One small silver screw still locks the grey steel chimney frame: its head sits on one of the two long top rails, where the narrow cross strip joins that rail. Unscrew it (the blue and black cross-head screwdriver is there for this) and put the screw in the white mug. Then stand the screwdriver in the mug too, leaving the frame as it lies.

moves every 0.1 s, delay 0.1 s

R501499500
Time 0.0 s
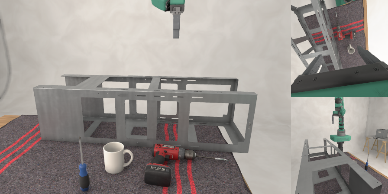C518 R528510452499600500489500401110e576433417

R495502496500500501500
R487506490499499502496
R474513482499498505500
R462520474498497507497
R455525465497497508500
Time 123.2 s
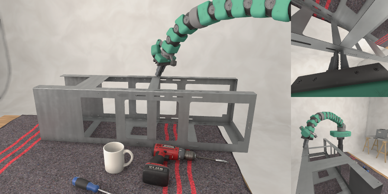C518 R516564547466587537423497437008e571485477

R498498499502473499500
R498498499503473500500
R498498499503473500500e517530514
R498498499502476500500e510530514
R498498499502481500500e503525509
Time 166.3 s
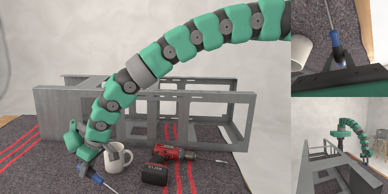C518 R449619404466593514463500407029e517516394

R490519504502499505500
R493517503502499505500
R496513502502500504500
R498512501501500504500
R498511500501500503500
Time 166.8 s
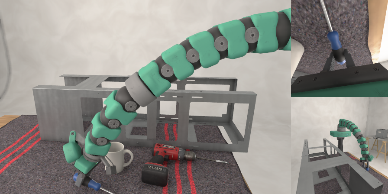C518 R444629406459590516463500407029e516528394

R499508501501500502500
R500503500
hold
hold
R501499500500500500510
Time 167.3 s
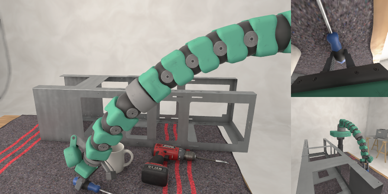C518 R444632406457589517463500407029e516532393

R501499500500500500509
hold
hold
R500498500500500501508
hold
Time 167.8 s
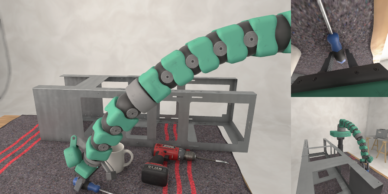C518 R444632406457589517463500407038e516532393

hold
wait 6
R500498500
hold
hold
R502497500
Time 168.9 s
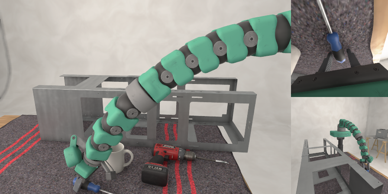C518 R444632406457588517463500407046e516532393

R505489498
R509480496500499499497
R513468496500497498500
R517461500500493495489
R519457504501488491500
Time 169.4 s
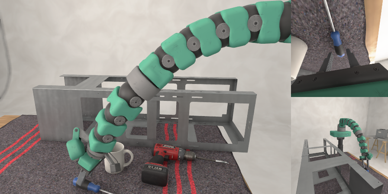C518 R448622405458589516467501406034e516522392

R520456508500483487500
R519453509500479485492e517470527
R522446512500475484500
R524440517500471485500
R522437524501469487500
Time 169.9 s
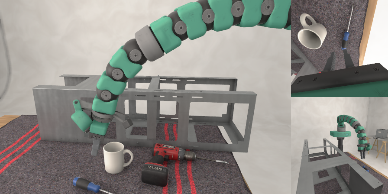C518 R459597410476597507504508400026e524501402

R518437530502469491500
R518438533503470493500e519475532
R518439536503470494500e521479531
R519445541504470495500e519484533
R521452546504471495500e519487532
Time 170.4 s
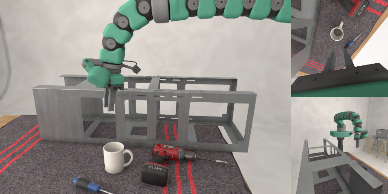C518 R470566427487599504557511419026e535485417

R525460554505473496500
R527471559505475497500
R529484562506478497500
R530493564506481497500
R530498564506483498500
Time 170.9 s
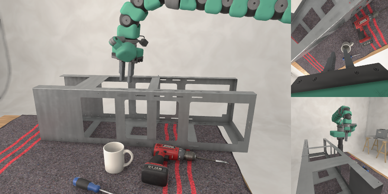C518 R483551457490599510588513455026e546479435

R530500565507484499500
R530500564507484499500
R530499563507483499500
R529500564507483499500
R528500563507484499500
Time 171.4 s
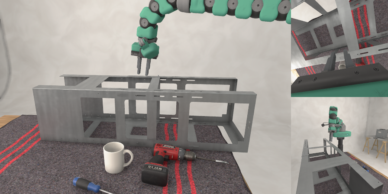C518 R498551493488598518598514486026e558480452

R529500563507484499500
R529499563507483499500
R529498564507483499500
R527501561507485499497
R523505556506486500500
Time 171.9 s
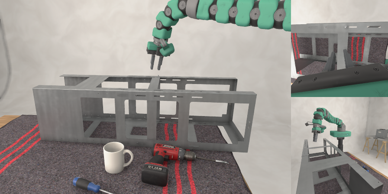C518 R513552527484595525598512518026e569486470

R517509546505489500500
R508517528503494499500
R499516513
R497511503
R498503500
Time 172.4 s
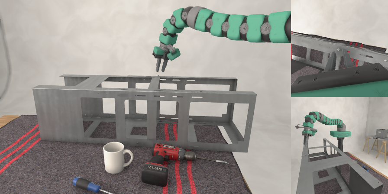C518 R519559544481594527594510532023e571498480

hold
hold
hold
hold
R498503503500500500495
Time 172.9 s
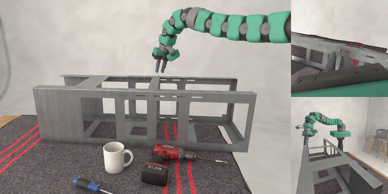C518 R518559544481594528594510532023e570499480

R496508505500500500493
R495510504
R497506504
R499505504
R498504502501500500500
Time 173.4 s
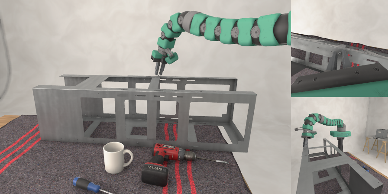C518 R517563546481594528594510532016e565502479

R500501501
R500499500
hold
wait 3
R501499500500500500495
hold
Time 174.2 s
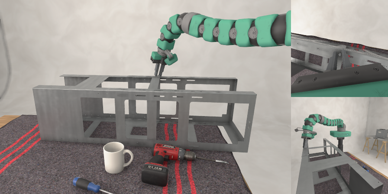C518 R516565547481594528594510532016e564503479

R501499500500500500495
R500498500500500500497
hold
R500498500500500500497
hold
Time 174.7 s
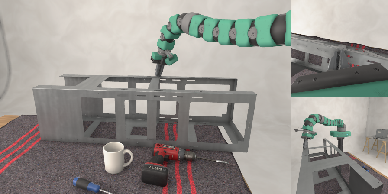C518 R516565547481594528594510532008e564503479

hold
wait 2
R500497500e498505500
R500495499
R500495499
R501495500
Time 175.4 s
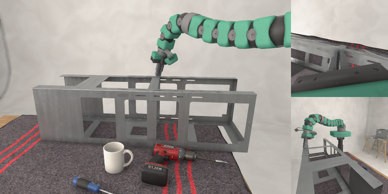C518 R516564547481594528594510532007e563504478

hold
hold
hold
hold
R501492499e501503500
R501485498
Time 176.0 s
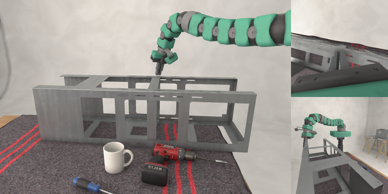C518 R516563547481594528594510532007e563503478

R502481495
R503483490
R504483488500499500500e505514497
R501484484e504503496
R494489472498497499500e493507488
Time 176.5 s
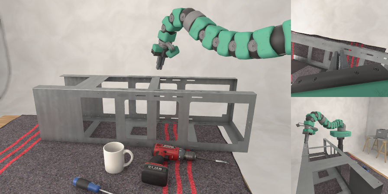C518 R518553542481594529594510532007e564509477

R484494461497495498500e483513480
R482498461497495497500e482509478
R486500468498496498500e490498481
R487498472498496498500e496491483
R487497472498496498500e497490484
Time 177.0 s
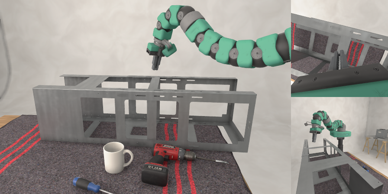C518 R511552525481595524592508539007e559513468

R486498470498496498500e499490484
R484498465498495499500e503485485
R480497456498494498500e507475485
R478498451497494498500e507471487
R478499450497494498500e499476485
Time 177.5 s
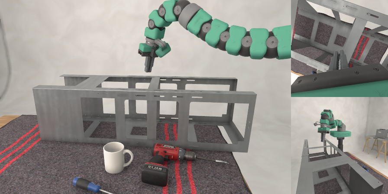C518 R501552505484597520588505547007e559505459

R479500449496493497500e489488481
R478499451496493498500
R477499453497494498500e485488481
R477498450497494497500e483487479
R475498445497493497500
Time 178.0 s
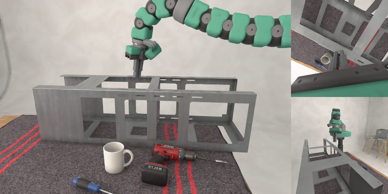C518 R489552478487598514583503556007e554496449

R473499442497492497500
R474499443497492497500
R474499442496493497500
R474501443496493497500
R476509447497493497500e473496472
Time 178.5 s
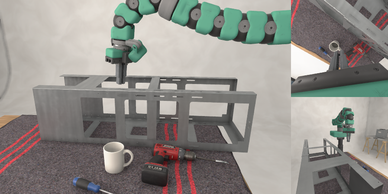C518 R475552447491599506574503567007e541494433

R479520455497494496500
R488533474497498496500
R497543494498501496500
R502540504498502497500
R501529504499501498500e493505503
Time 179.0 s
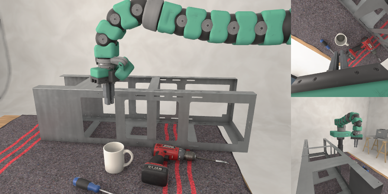C518 R468569432499600501571500571007e529498423

R502514504
hold
R501499501
R500498500500500500500
hold
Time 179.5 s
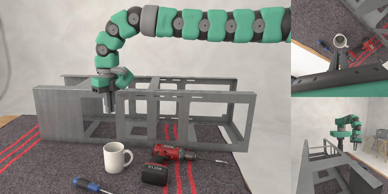C518 R468575433500600500571500570007e527500424

R501499500
R501502500
R501509500e500511500
R501517500e500520500
R501523500e500525500
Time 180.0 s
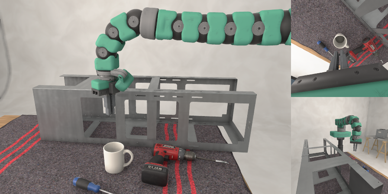C518 R468578433500600500571500570007e527502424

R500526500e499526500
R500525499e499525500
R501521500e500523500
R501519500e500522500
R501522500e500523500
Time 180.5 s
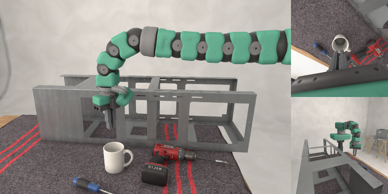C518 R468591434500600500571500570007e527515424

R501521500e500523500
R501514500e500519500
Re501511500
Re500503500
hold
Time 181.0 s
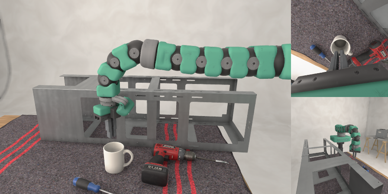C518 R468599433500600500571500570007e527525424

Re500501500
hold
R501500500
R501506501
R501513502
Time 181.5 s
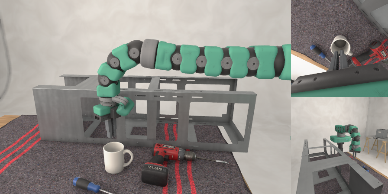C518 R468600433500600500571500570007e527525424

R501519501
R502523501
R502525501
R501525501
R501525500e496512499
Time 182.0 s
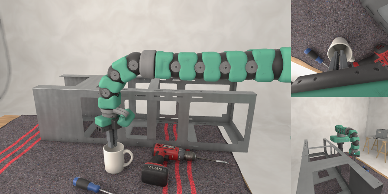C518 R468612434500600500571500570007e526531424

R501525500e494506497
R500522500
R502521500
R501521499
R500513500
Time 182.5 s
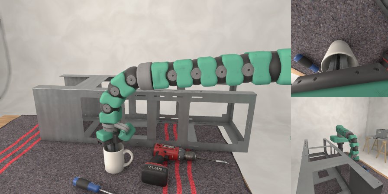C518 R469626434500600500571500570007e524538424

R501509501
R501508500e498502499
R501505499e497499498
Re499498499
R500498500
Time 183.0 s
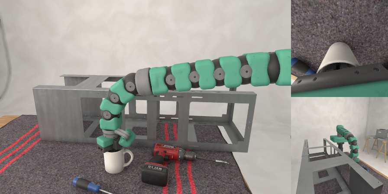C518 R469631434500600500571500570007e523541423

hold
R500498500500500500507
hold
hold
hold
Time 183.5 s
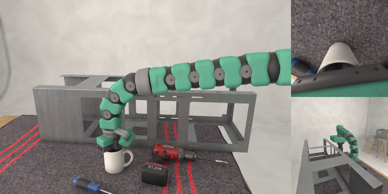C518 R468630434500600500571500570014e523541423

hold
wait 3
R501498500
R501491500
R500482500
R500470500
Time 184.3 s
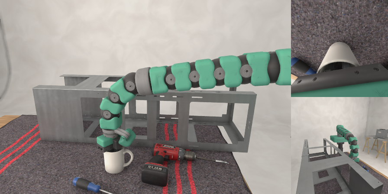C518 R469630434500600500571500570014e523540423

R500461500
R501456501
R501459500
R500463501
R500473500500500500503
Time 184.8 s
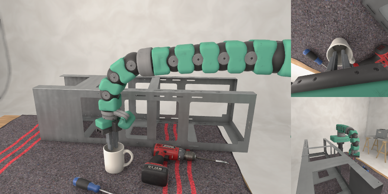C518 R469610434500600500571500570014e525524423

R500485500
R501493499
hold
hold
hold
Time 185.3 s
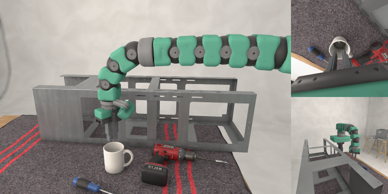C518 R469603434500600500571500570017e525519423

hold
R502497489501497503500
R504497478502495506510
R506496470503493508500
R507497467503492509500
R508497465503492510504
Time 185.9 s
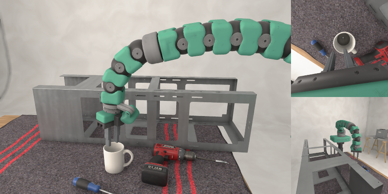C518 R470603424490599503565504576026e529511416

R507499469504493510500
R505503472504493510500e517494460
R505507472504493509500e513498457
R504506476505494509500e507497453
R502502486e500493466
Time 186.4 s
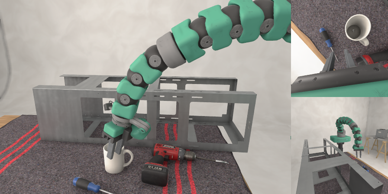C518 R473605408472596508553508585030e538505395

R501499496501499502500e494493485
R501499499500500500500e491492493
Re492493495
Re492494497
Re493494498
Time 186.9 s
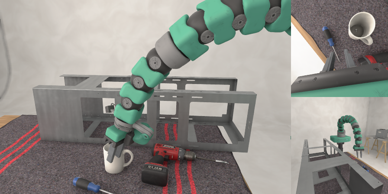C518 R474605406468594510551508586030e536502385

R501498499e493494499
Re493493500
hold
Re495496501
hold
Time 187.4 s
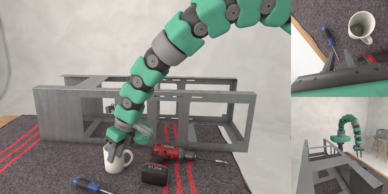C518 R474605406469594510551508586030e532499385

R501499499e494495502
Re495495505
hold
Re496497504
hold
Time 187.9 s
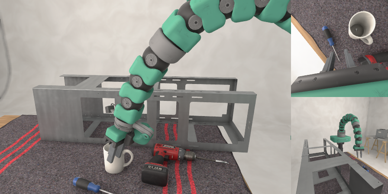C518 R474605406469595509551508586030e530496387

Re498498504
hold
hold
Re499499504
hold
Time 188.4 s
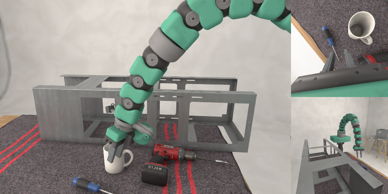C518 R474605406469594510551508586030e529495389

hold
Re499500504
R501499500
Re499501505
hold
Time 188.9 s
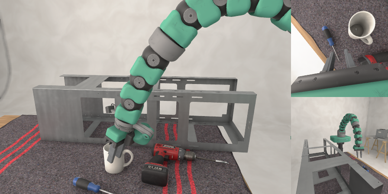C518 R474605406469594510551508586030e529495391

Re501500504
R501501497501499501500
R502506489504497505500
R503510484506496508500
R504512481506496509500
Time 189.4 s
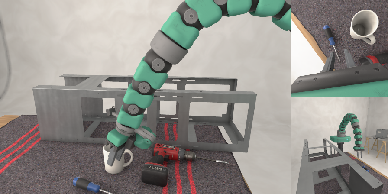C518 R474608403464593512548507587030e530496390

R503512481505495510500
R504513482505495509500
R503508488504497507500
R501503494
hold
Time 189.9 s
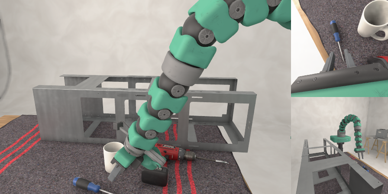C518 R475614394450585517541506591030e532504372

R501499500
hold
hold
R500500501
R495506502502498500500
R490514503503497499497
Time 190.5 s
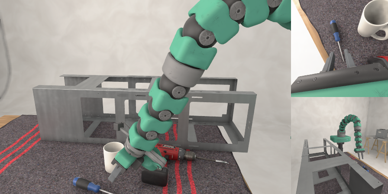C518 R475615395450585517541506591030e532504371

R488519503503497499500
R486519504503497500500
R488517505502497500500
R490513502501498500500e509524512
R494511501e512523515
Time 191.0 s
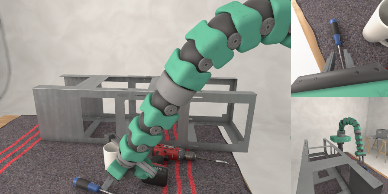C518 R469625397451585519536500593027e531517372

R494510501500499500500e509519518
R494510502500499500497e502516518
R493509502e500514517
R495509503e500514516
R495503503
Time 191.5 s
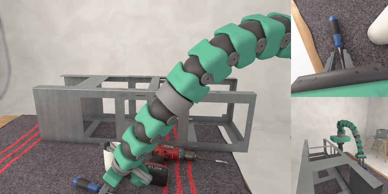C518 R465631397451585519536499593024e534527381

hold
R501499501
hold
R501499500500500500476
hold
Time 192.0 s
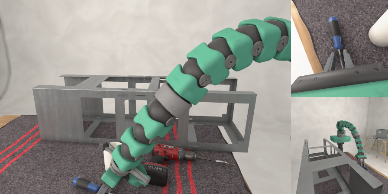C518 R464632398451585519535500594024e534529384

hold
hold
hold
hold
R501491500e494489490
R500483501e488477481
